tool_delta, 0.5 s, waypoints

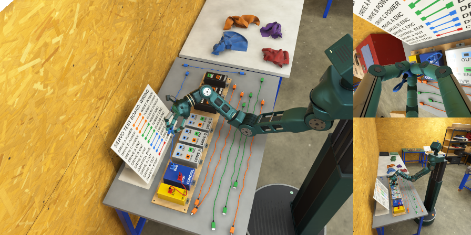R -91 1262 935, -50 75 -44, 76 62 19, 6, tips 0 -13 152, 5 3 148, -13 8 152. Base. Camera 1556, -4 78 62, 100 5 0

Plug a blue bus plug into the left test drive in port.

R503523526458526480497t500519489i485492489m524486483 B500500500
